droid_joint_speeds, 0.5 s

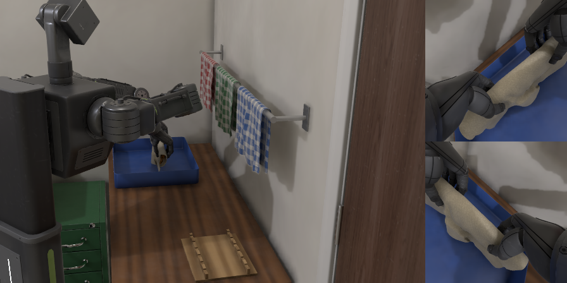R joints 90 -2 -112 78 65 -76 125, 544 78 84, -3 19 -98, 82 -56 -14, 10, tips 12 28 104, 17 51 105, 3 51 104, -10 49 102, -24 51 92. L joints 85 32 -105 59 118 -50 -30, 630 176 84, -20 1 -98, -66 74 14, 14, tips 13 -28 104, 18 -55 105, 4 -53 105, -11 -50 102, -23 -53 92. Torso joints 703. Base. Camera -823 -1154 781, 76 55 -33, 59 -81 2

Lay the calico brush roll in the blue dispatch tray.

[-0.02, 0.00, 0.03, 0.00, -0.02, -0.02, -0.01, 0.99, 0.000, 0.000, 0.000, 0.000, 0.000, 0.000, 0.000, 0.000, 0.000, 0.000, 0.000, 0.000, 0.000, 0.000, 0.000, 0.00, 0.00, 0.00, 0.00, 0.00, 0.00, -0.01, 1.00, 0.000, 0.000, 0.000, 0.000, 0.000, 0.000, 0.000, 0.000, 0.000, 0.000, 0.000, 0.000, 0.000, 0.000, 0.000, -0.004, 0.000, 0.000, 0.000]
